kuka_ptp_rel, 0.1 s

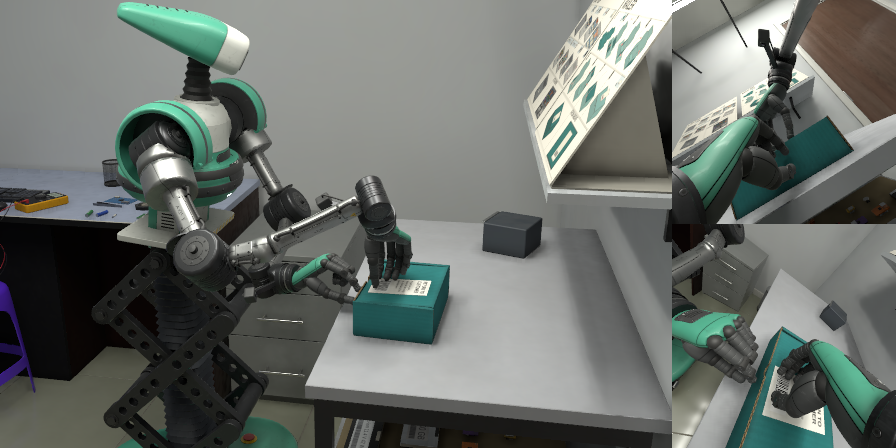R joints 45 41 -16 88 84 -99 -57, 503 -259 83, -4 2 -100, 17 99 2, 25, tips 15 27 124, 21 67 126, 4 67 125, -13 67 122, -28 70 109. L joints 43 -11 -92 73 -68 -75 101, 450 -257 44, 88 -25 -41, -40 9 -91, 6, tips 15 -32 125, 16 -62 125, 7 -44 74, -10 -40 66, -22 -39 60. Torso joints 254. Base. Camera 695 -1634 636, -19 93 -30, 98 20 -1

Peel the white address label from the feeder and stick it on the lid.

R: PTP_REL {A1 1.04, A2 0.15, A3 0.30, A4 0.54, A5 0.42, A6 -0.87, A7 1.25}
R: GRIP(37.4)
R: SET_thumb({thumb_x 0.1, thumb_y -6.5, thumb_z 0.0})
R: SET_index({index_x 0.0, index_y 5.5, index_z 0.0})
R: SET_middle({middle_x 0.0, middle_y 6.5, middle_z 0.2})
R: SET_ring({ring_x 0.0, ring_y 5.5, ring_z 0.0})
R: SET_little({little_x 0.0, little_y 5.6, little_z 0.0})
L: PTP_REL {A1 -0.59, A2 1.22, A3 -0.02, A4 3.71, A5 0.18, A6 -1.00, A7 -2.39}
L: GRIP(15.4)
L: SET_thumb({thumb_x 0.1, thumb_y 5.5, thumb_z 0.0})
L: SET_index({index_x -0.4, index_y -6.0, index_z 0.5})
